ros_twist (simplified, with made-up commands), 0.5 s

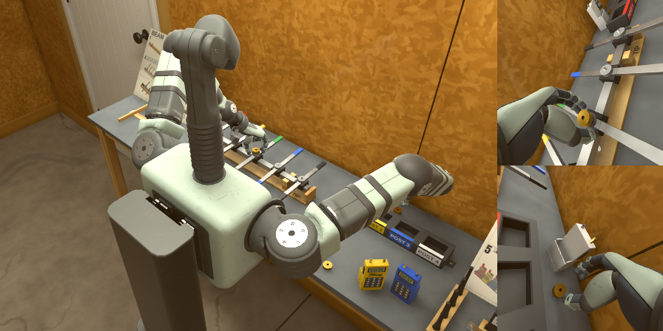R 644 -196 65, -6 8 -99, 76 65 1, 35, tips 12 15 104, 20 63 105, 6 63 105, -9 34 55. L 497 281 88, -1 0 -100, -88 47 1, 36, tips 13 -15 104, 20 -64 105, 5 -63 105, -9 -34 56. Base. Camera -374 -527 1031, 55 53 -65, 69 -73 -2

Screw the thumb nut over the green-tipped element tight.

right_twist: {linear: {x: 0.000, y: -0.001, z: -0.001}, angular: {x: 0.00, y: 0.00, z: 0.00}}
right_gripper: {position: 0.035}
right_thumb: {thumb_x: 0.000, thumb_y: 0.000, thumb_z: 0.000}
right_index: {index_x: 0.000, index_y: 0.000, index_z: 0.000}
right_middle: {middle_x: 0.000, middle_y: 0.000, middle_z: 0.000}
right_ring: {ring_x: 0.000, ring_y: 0.000, ring_z: 0.000}
left_twist: {linear: {x: -0.003, y: 0.001, z: 0.001}, angular: {x: 0.01, y: 0.00, z: 1.84}}
left_gripper: {position: 0.030}
left_thumb: {thumb_x: 0.001, thumb_y: -0.010, thumb_z: 0.000}
left_index: {index_x: 0.000, index_y: 0.008, index_z: 0.000}
left_middle: {middle_x: -0.001, middle_y: 0.010, middle_z: 0.000}
left_ring: {ring_x: 0.000, ring_y: 0.000, ring_z: 0.000}
cmd_vel: {linear: {x: 0.000, y: 0.000}, angular: {z: 0.000}}
